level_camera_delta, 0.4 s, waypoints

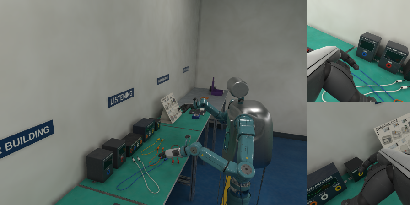R 260 624 2012, -80 55 -25, -30 0 95, 47, tips 15 4 124, 16 87 122, 6 43 74. L 85 692 1289, -33 58 74, 91 0 41, 47, tips 15 -3 124, 16 -87 122, 6 -44 74. Base. Camera 1710, 0 26 97, 100 -1 0

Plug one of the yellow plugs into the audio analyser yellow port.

R500500500500500501475t501518483i501482485m500500500 L489583520494556499475t501482483i501518486m500500500
